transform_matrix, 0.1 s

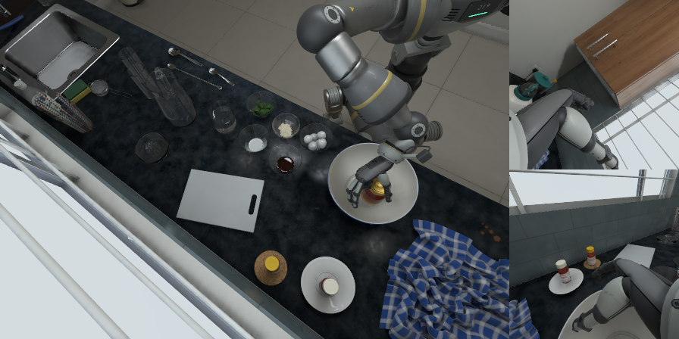R 587 -390 168, 71 -4 -70, -6 -100 0, 73, tips 13 -3 105, 20 82 106, 5 82 105, -8 34 55, -18 33 50. L 522 -148 526, 39 -90 17, -92 -39 1, 81, tips 13 10 103, 18 -89 104, 3 -90 105, -11 -90 102, -24 -88 86. Camera 743 -630 877, -40 -5 -92, 16 98 -13
right matrix: 0.699 -0.060 0.713 0.587 -0.043 -0.998 -0.042 -0.390 0.714 -0.001 -0.700 0.168; gripper: 0.073; thumb: 0.013 -0.003 0.105; index: 0.020 0.082 0.106; middle: 0.005 0.082 0.105; ring: -0.008 0.034 0.055; little: -0.018 0.033 0.050
left matrix: -0.058 -0.919 0.389 0.522 0.164 -0.393 -0.905 -0.148 0.985 0.012 0.173 0.526; gripper: 0.081; thumb: 0.013 0.010 0.103; index: 0.018 -0.089 0.104; middle: 0.003 -0.090 0.105; ring: -0.011 -0.090 0.102; little: -0.024 -0.088 0.086

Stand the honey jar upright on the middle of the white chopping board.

right matrix: 0.704 -0.091 0.705 0.549 -0.064 -0.996 -0.065 -0.353 0.708 0.001 -0.707 0.164; gripper: 0.072
